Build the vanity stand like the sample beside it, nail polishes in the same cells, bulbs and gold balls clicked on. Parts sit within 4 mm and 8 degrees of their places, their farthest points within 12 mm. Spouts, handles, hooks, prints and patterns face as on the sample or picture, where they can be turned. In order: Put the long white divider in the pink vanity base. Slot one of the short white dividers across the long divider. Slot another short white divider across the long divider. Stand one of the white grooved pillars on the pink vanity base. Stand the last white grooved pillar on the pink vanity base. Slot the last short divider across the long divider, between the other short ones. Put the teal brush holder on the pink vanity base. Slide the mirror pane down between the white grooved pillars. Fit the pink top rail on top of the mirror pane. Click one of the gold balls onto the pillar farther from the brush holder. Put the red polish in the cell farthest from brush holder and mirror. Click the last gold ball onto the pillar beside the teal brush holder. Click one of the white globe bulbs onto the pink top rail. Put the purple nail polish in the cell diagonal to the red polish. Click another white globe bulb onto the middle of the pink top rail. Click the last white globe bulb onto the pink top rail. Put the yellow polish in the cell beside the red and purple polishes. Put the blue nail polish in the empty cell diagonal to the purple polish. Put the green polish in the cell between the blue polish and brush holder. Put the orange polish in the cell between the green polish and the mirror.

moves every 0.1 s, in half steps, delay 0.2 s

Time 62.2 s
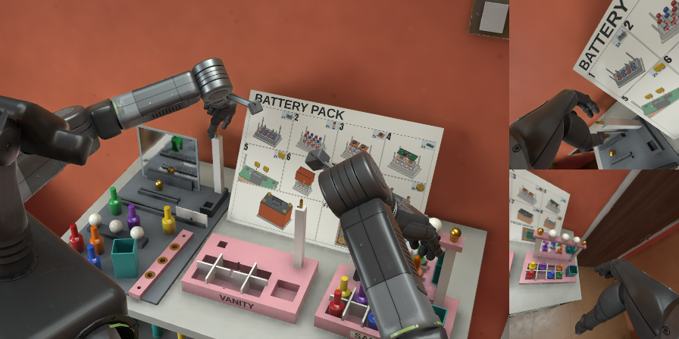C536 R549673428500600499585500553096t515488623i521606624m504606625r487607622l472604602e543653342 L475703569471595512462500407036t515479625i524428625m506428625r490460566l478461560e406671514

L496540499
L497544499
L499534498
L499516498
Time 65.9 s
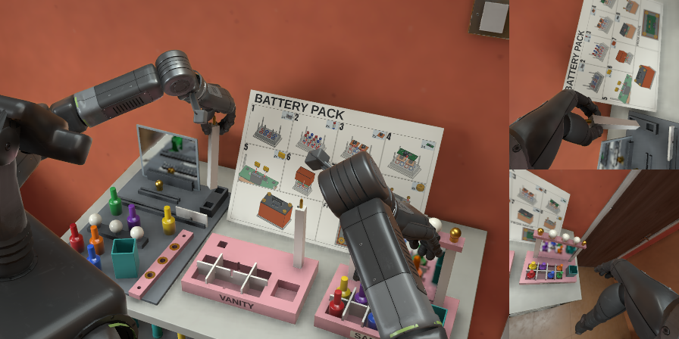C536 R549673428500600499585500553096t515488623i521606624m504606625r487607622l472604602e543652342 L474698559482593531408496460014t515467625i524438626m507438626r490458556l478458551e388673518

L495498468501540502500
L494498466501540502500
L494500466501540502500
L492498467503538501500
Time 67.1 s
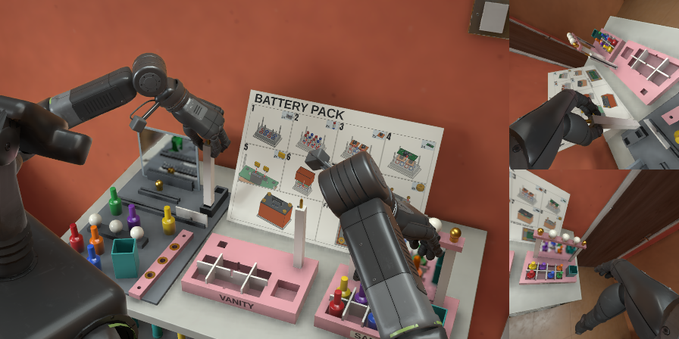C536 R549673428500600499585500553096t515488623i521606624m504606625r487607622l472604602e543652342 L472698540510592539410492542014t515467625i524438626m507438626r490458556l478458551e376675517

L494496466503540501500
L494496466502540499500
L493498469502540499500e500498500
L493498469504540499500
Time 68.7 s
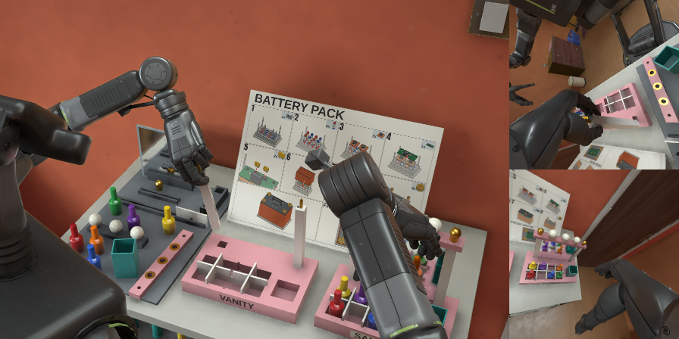C536 R549673428500600499585500553096t515488623i521606624m504606625r487607622l472604602e543652342 L470699517545588514499485599014t515467625i524438626m507438626r490458556l478458551e382678517

L497514491501540497500
L497520492501532497500
L498526494502520499500
L497524497500508500500
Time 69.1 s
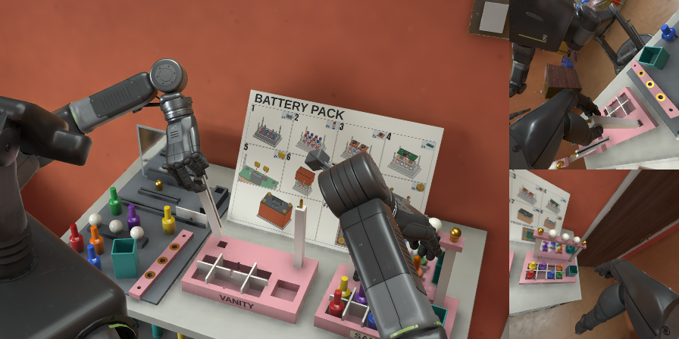C536 R549673428500600499585501553096t515488623i521606624m504606625r487607622l472604602e543653342 L469701514549587501526484595014t516467625i524438626m507438625r490458556l478458551e387678517

hold
L497502499500500500500
hold
hold
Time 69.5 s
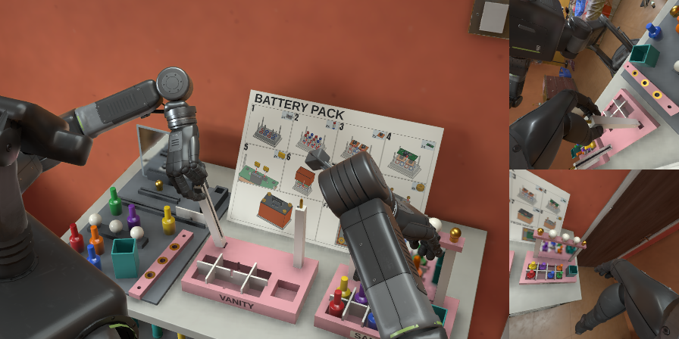C536 R549673428500600499585500553096t515488623i521606624m504606625r487607622l472604602e543653342 L469706513549587497535484592014t516467625i524438625m507438625r490458556l478458551e388680517

L500500506501502497500
L500504513503506497500
L500506511
L497504503
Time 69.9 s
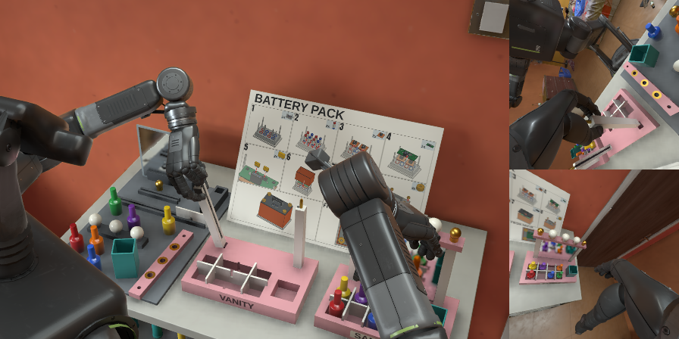C536 R549673428500600499585500553096t515488623i521606624m504606625r487607622l472604602e543653342 L469706514549587497535483592014t516467625i524438625m507438625r490458556l478458551e388680516

L494502496499500498500
L490500495
L488500496
L490498497
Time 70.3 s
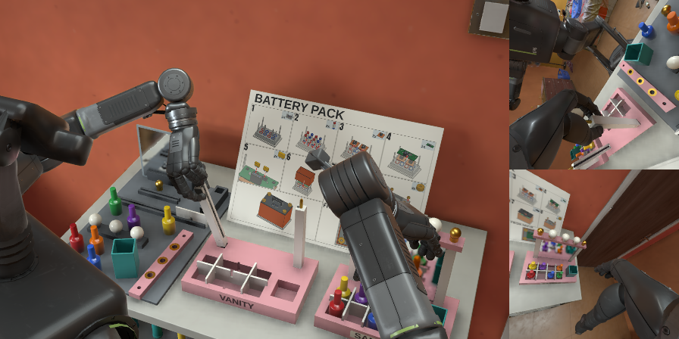C536 R549673428500600499585500553096t515488623i521606624m504606625r487607622l472604602e543653342 L469707515550586497537482591014t516467625i524438625m507438625r490458556l478458551e388680516

L504498501496500508500
L522494507493500515500
L537494514490500520500e573470495
L540496517491500522500e580458492
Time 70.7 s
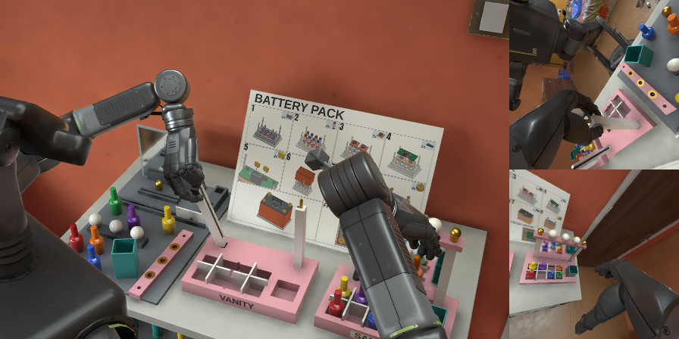C536 R549673428500600499585500553096t515488623i521606624m504606625r487607622l472604602e543653342 L468708515549587496537483591014t516467625i524438626m507438625r490458556l478458551e388681516

L540496515491500522500e581452488
L535498515493500522500e585458482
L523502511497500514500e558474485
L508506505
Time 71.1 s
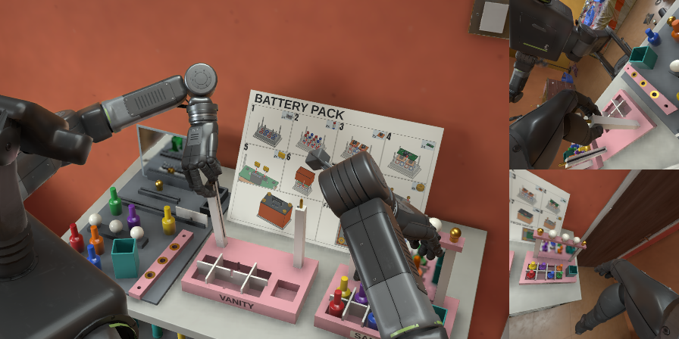C536 R549673428500600499585500553096t515488623i521606624m504606625r487607622l472604602e543652342 L476707518536593489539495592014t516467625i524438625m507438625r490458556l478458551e403673515

hold
hold
hold
hold
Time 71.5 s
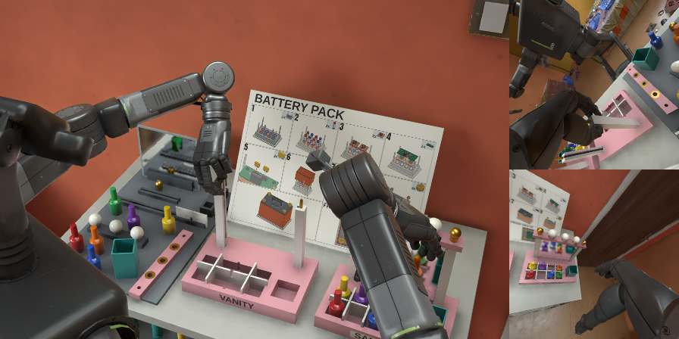C536 R549673428500600499585500553096t515488623i521606624m504606625r487607622l472604602e543653342 L479707519530595488539500592014t515467625i524438625m507438625r490458556l478458551e411670513

hold
L498508501t501480493i498509497m499510496
L497512503t502479492i498510496m499511495
L497516503
L497520503
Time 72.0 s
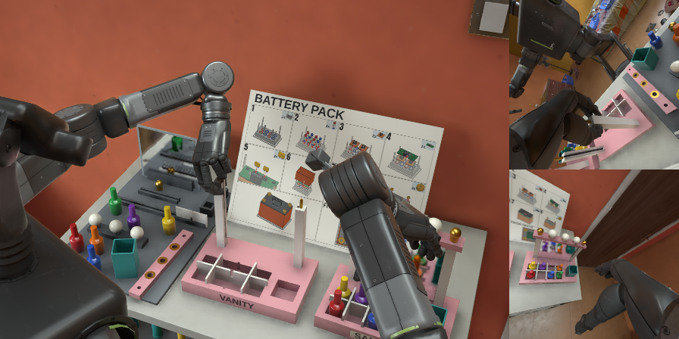C536 R549673428500600499585500553096t515488623i521606624m504606625r487607622l472604602e543653342 L479707519530595488539499592014t515467625i524438625m506438625r490458556l478458551e411670513

hold
hold
hold
L497522503t504469487i498513495m499514494
L497528503t505466485i498515495m499515493
